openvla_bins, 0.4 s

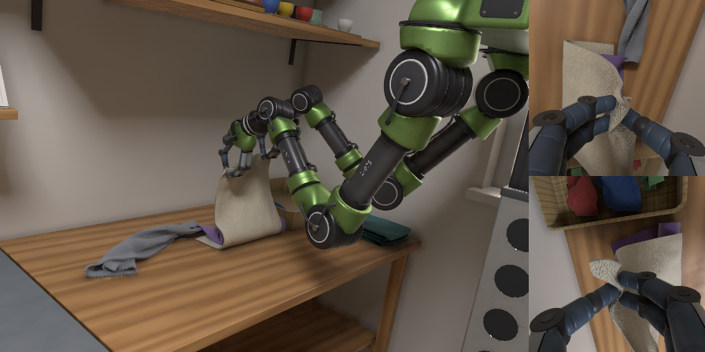R 2 -70 1506, -34 85 41, 63 53 -57, 0, tips 0 -7 142, 12 9 145, -12 8 144. L -100 -12 1362, -34 85 40, -73 -51 46, 1, tips 0 9 143, 12 -8 144, -12 -10 144. Base. Camera 533, 13 -96 -23

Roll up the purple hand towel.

120 122 134 131 127 132 0 128 128 128 128 128 128 128 128 128 119 120 135 132 128 131 0 128 128 128 128 128 128 128 128 128 128 128 128
